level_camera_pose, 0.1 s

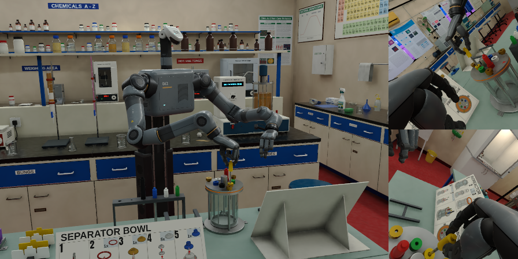R 149 430 1399, 5 100 -1, 97 -5 -25, 3, tips 18 33 123, 25 60 125, 6 45 63, -14 43 56. L 333 449 1591, -12 94 -32, 33 35 88, 19, tips 16 -22 123, 26 -71 125, 6 -44 74, -13 -41 66. Base. Camera 730, 0 20 98, 100 2 0
R537607600505600499597495475003t500500500i500500500m500500500r500500500 L583612648488594468533535588019t500500500i500500500m500500500r500500500 B500500500

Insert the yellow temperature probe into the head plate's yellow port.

R537616600504600499597496475000t506520493i498480491 Lm500500499
